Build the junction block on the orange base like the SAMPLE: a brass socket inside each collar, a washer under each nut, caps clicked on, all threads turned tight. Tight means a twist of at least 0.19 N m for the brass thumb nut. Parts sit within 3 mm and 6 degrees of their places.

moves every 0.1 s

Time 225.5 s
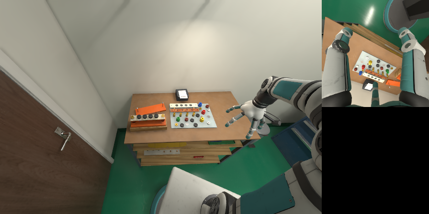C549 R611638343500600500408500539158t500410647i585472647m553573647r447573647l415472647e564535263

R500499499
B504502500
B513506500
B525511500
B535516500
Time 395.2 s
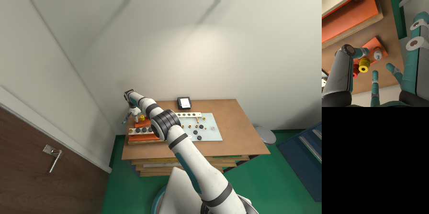C549 R449697393500600500472500596062t500461647i611464631m523532647r477531647l392465634e505599314

R536490502i502499498r499502500l495498496
R546496504500502500500i503499497
R552498504500503500500
R555499504500503500500
R555498505500504500500
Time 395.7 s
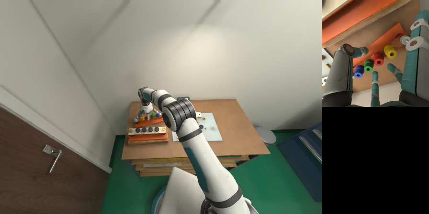C549 R474695396499600500476500597065t500459647i611463630m524533646r476533647l388464630e516584315

R554498505500504500500
R554499504500504499500
R555499504500505499500
R555499505500506500500
R554499505500506500500
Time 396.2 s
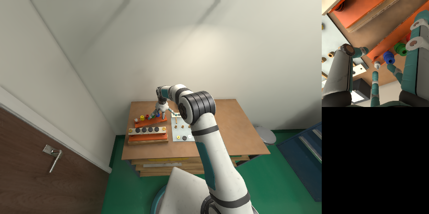C549 R504695399499600500485500599065t500459647i611464630m524533646r476533647l388464630e530577317

R554498504500505499500
R555499504500504499500
R555500505500504500500
R554503505500504500500
R554509505501504499500
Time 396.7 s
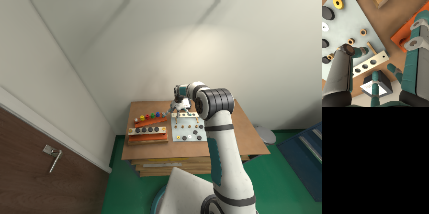C549 R531695402499600500493500600065t500459647i611464630m524533646r476533647l388464630e544575319

R551518504501503499500
R547525504500502500500
R537528503
R527527502500501499500
R515520500
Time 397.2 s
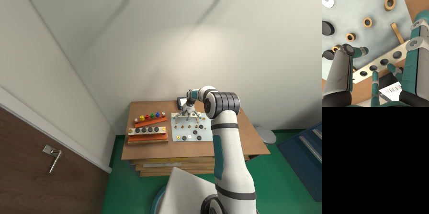C549 R556709405500600499498501600065t500459647i611464631m524533646r476533647l388464630e554584324

R506511499
R502504499501500500500
hold
hold
hold
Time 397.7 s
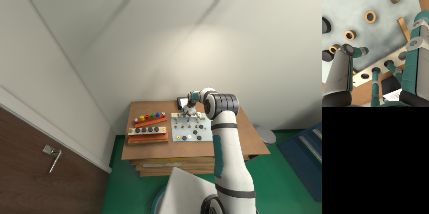C549 R558713405500600500498500600065t500459647i611464631m524533646r476533647l388464630e555586325

R500504498
R500508498
R500509499
R501506499
R501503496
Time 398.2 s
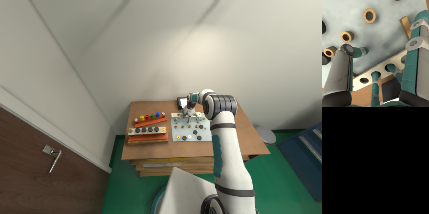C549 R558717405500600500498500600065t500459647i611464631m524533646r476533647l388464630e555588326

R501500493
R501499490
R501499486
R500498484
R500498485
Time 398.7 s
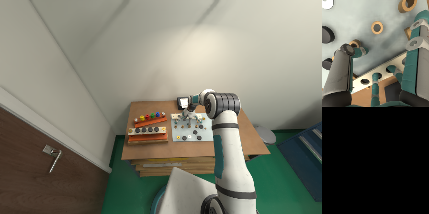C549 R558717399500600500498500600065t500459647i611464631m524533646r476533647l388464630e556584325

R501499489
R501498492
R501494494
R501489497t500495501
R501484500t500494501
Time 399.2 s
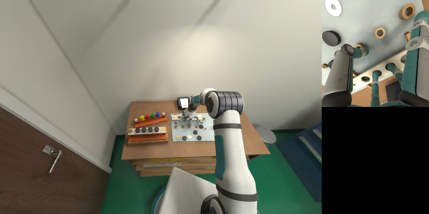C549 R558714397500600500498500600065t500460646i611464631m524533646r476533647l388464630e556581323

R501482504
R500487513t500499500
R500494520t500501500
R500501521
R500504517
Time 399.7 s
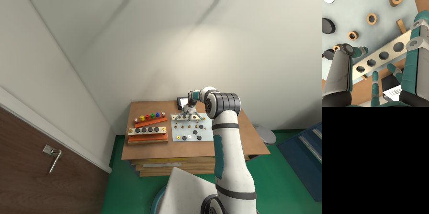C549 R558711405500600500498500600066t500459647i611464631m524533646r476533647l388464630e556584324

R500505509
R500505503
R500503500
hold
hold
hold
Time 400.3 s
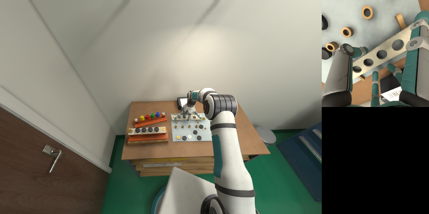C549 R558713407500600500498500600066t500459647i611464631m524533646r476533647l388464630e555588326

R500504499
R500508499500501500500
R500509499
R500507500
R500503499
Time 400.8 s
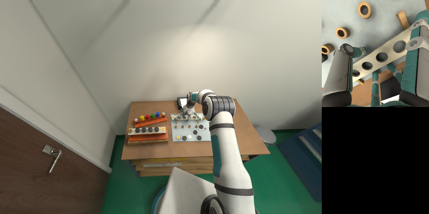C549 R557717408500600500499500600066t500459647i611464631m524533646r476533647l388464630e555591327

hold
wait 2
Rt500502500m499499500r501499500
Rt500505500m497496500r503496500
Rt500505500
Rt500505500m497496500r503496500
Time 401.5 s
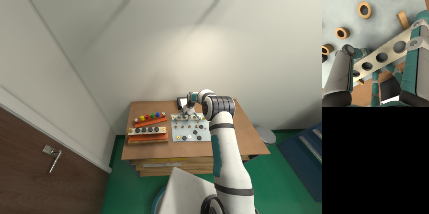C549 R557717408500600500499500600059t500463647i611464631m522531646r478530647l388464630e555591327

Rt500505500m497496500r503496500
Rm497496500
Rt500506497i500500499m497496498r503495498l500500499
Rt500512495i498501502m494492496r506491496l503501502
Rt500517492i495502505m492488494r509487493l505502505
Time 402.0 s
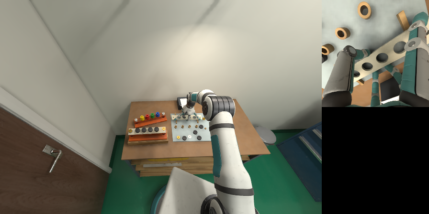C549 R557717408500600500499500600051t500466646i609465633m519528646r481527646l393465634e555591327

R500498499i494502505r508488494l506502505
R500496499t500517493i494502505m493488495r508487495l505502504
R501494499i495502504r507487495
R501492499i496501503l504501503
R499488499
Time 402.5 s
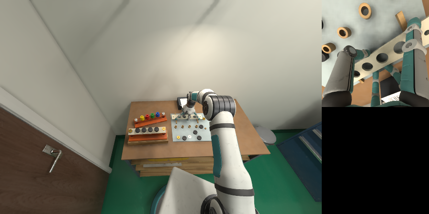C549 R557715408500600500499500600050t500467646i602466638m519528646r482527646l398467638e555590327

R495482498
R487472497500499500500
R477464497500498500500i498501502m494487495r506486494
R465461497500497500500
R455465496500497500500
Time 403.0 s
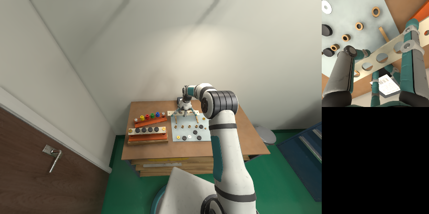C549 R544698407500600500495500600050t500467646i600467640m519528646r481527646l399466639e550580322

R449476495500496500500
R446488495500495501500
R446495496500494501500
R446497495500493500500
R446498495500493500500m495487495
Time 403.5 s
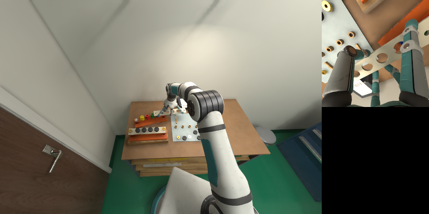C549 R515693405500600500484500599050t500467646i600467640m519528646r481527646l399466639e537578319

R446498495500493501500
R446499495500494501500
R446498496500495500500
R449499495500495500500m496486495r505486494
R453499496500496501500
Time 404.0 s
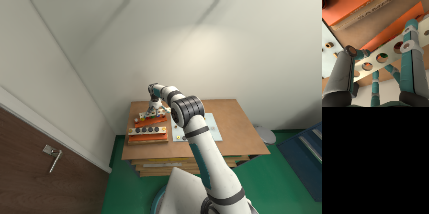C549 R485693403501600500474500597050t500467646i600466640m519527646r481527646l399466639e523585319

R463500496500497501500
R474502497
R486505498
R495506498
R499504498
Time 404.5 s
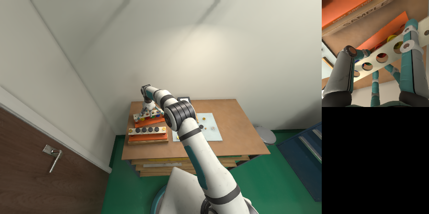C549 R475696403500600500472500596050t500467646i600466640m519527646r481527646l399466639e517591319

hold
hold
R501499499
hold
hold
R501500497505499501500r504485495
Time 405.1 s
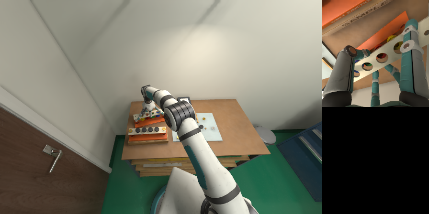C549 R475697403500600500472500596050t500467646i600466640m519527646r481527646l399466639e517592319

R502502495509498502500
R502503494512499502500
R502503495512500503500
R501502496508500502500
R501501498m497486495r505485494
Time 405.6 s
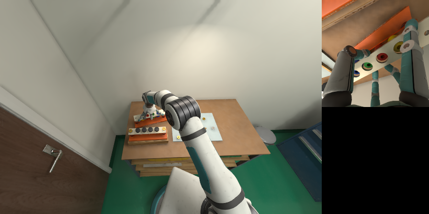C549 R475699402496598518471482594050t500466646i600466640m519527646r481527646l399466639e517581314

R500501500
R500500500
R500498500
R500498501499500500500
R500499501496500499500
